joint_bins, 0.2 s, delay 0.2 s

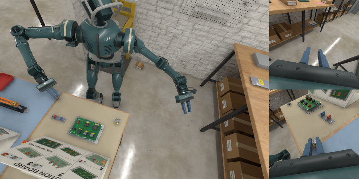R joints 78 83 -96 118 -73 23 -34, 457 -251 34, 53 62 -58, 76 -65 1, 13. L joints 13 60 17 88 -135 60 13, 527 642 121, 77 33 -55, 40 -92 1, 27. Torso joints 358. Base. Camera 903 196 888, -55 9 -83, -3 99 13

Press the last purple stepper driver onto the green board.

142 103 133 118 105 159 182 0 127 128 129 129 128 128 128 62 128 128 128 128
